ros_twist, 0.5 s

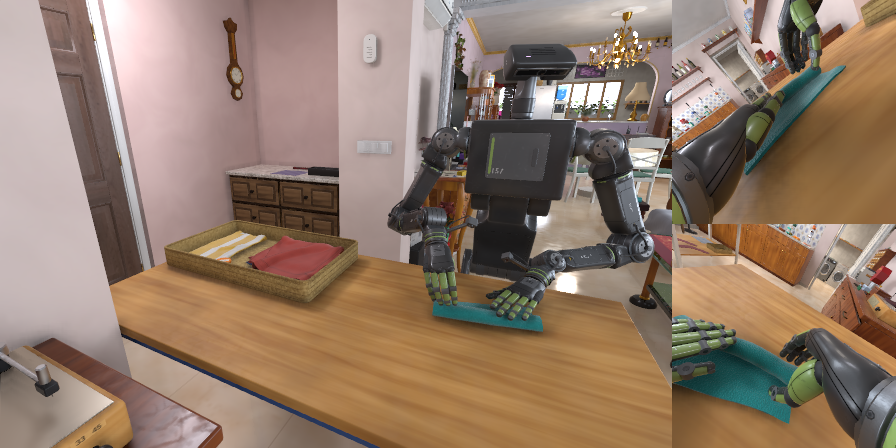R 470 -107 849, 11 28 -95, 97 17 16, 49, tips 15 15 124, 21 79 126, 4 79 125, -12 79 122, -27 82 110. L 401 25 771, 41 -26 -87, -83 29 -48, 31, tips 56 -104 74, 27 -147 93, 5 -154 102, -18 -144 98, -40 -122 86. Base. Camera 1284 -21 1295, -85 -44 -31, -46 89 -1

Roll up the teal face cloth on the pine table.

right_twist: {linear: {x: 0.033, y: 0.004, z: -0.001}, angular: {x: -0.03, y: 0.11, z: 0.00}}
right_gripper: {position: 0.050}
right_thumb: {thumb_x: 0.000, thumb_y: 0.000, thumb_z: 0.000}
right_index: {index_x: 0.000, index_y: 0.000, index_z: 0.000}
right_middle: {middle_x: 0.000, middle_y: 0.000, middle_z: 0.000}
right_ring: {ring_x: 0.000, ring_y: 0.000, ring_z: 0.000}
right_little: {little_x: 0.000, little_y: 0.000, little_z: 0.000}
left_twist: {linear: {x: 0.000, y: 0.000, z: 0.000}, angular: {x: 0.00, y: 0.00, z: 0.00}}
left_gripper: {position: 0.031}
left_thumb: {thumb_x: 0.000, thumb_y: 0.000, thumb_z: 0.000}
left_index: {index_x: 0.000, index_y: 0.000, index_z: 0.000}
left_middle: {middle_x: 0.000, middle_y: -0.002, middle_z: -0.003}
left_ring: {ring_x: 0.000, ring_y: 0.000, ring_z: 0.000}
left_little: {little_x: 0.000, little_y: 0.000, little_z: 0.000}
cmd_vel: {linear: {x: 0.000, y: 0.000}, angular: {z: 0.000}}
